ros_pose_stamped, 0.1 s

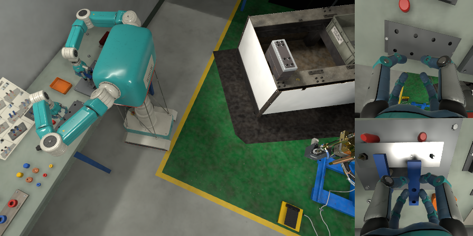R 343 16 104, -1 0 -100, 85 52 -1, 27, tips 0 -20 122, 21 0 123, 0 21 122, -21 0 122. L 358 344 138, 0 -1 -100, 71 -71 1, 40, tips 0 26 123, 27 0 123, 0 -27 123, -27 0 123. Base. Camera -459 717 1298, 9 -39 -92, -98 -20 -1
right_pose: {position: {x: 0.3429, y: 0.0164, z: 0.1044}, orientation: {x: -0.488, y: -0.873, z: 0.002, w: 0.005}}
right_gripper: {position: 0.0273}
right_thumb: {thumb_x: 0.0000, thumb_y: -0.0198, thumb_z: 0.1225}
right_index: {index_x: 0.0213, index_y: 0.0000, index_z: 0.1227}
right_middle: {middle_x: 0.0000, middle_y: 0.0209, middle_z: 0.1224}
right_ring: {ring_x: -0.0208, ring_y: 0.0000, ring_z: 0.1223}
left_pose: {position: {x: 0.3577, y: 0.3440, z: 0.1378}, orientation: {x: 0.924, y: 0.382, z: 0.000, w: 0.007}}
left_gripper: {position: 0.0396}
left_thumb: {thumb_x: 0.0000, thumb_y: 0.0264, thumb_z: 0.1229}
left_index: {index_x: 0.0267, index_y: 0.0000, index_z: 0.1229}
left_middle: {middle_x: 0.0000, middle_y: -0.0266, middle_z: 0.1233}
left_ring: {ring_x: -0.0268, ring_y: 0.0000, ring_z: 0.1233}
base: {forward: 0.0000, left: 0.0000, turn_left: 0.000}

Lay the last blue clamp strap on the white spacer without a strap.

right_pose: {position: {x: 0.3384, y: 0.0184, z: 0.1057}, orientation: {x: -0.481, y: -0.877, z: 0.002, w: 0.004}}
right_gripper: {position: 0.0128}
right_thumb: {thumb_x: 0.0000, thumb_y: 0.0017, thumb_z: 0.1098}
right_index: {index_x: -0.0092, index_y: 0.0000, index_z: 0.1041}
right_middle: {middle_x: 0.0000, middle_y: -0.0087, middle_z: 0.1048}
right_ring: {ring_x: 0.0074, ring_y: 0.0000, ring_z: 0.1050}
left_pose: {position: {x: 0.3577, y: 0.3439, z: 0.1381}, orientation: {x: 0.924, y: 0.382, z: 0.000, w: 0.007}}
left_gripper: {position: 0.0400}
left_thumb: {thumb_x: 0.0000, thumb_y: 0.0263, thumb_z: 0.1228}
left_index: {index_x: 0.0261, index_y: 0.0000, index_z: 0.1233}
left_middle: {middle_x: 0.0000, middle_y: -0.0268, middle_z: 0.1234}
left_ring: {ring_x: -0.0269, ring_y: 0.0000, ring_z: 0.1233}
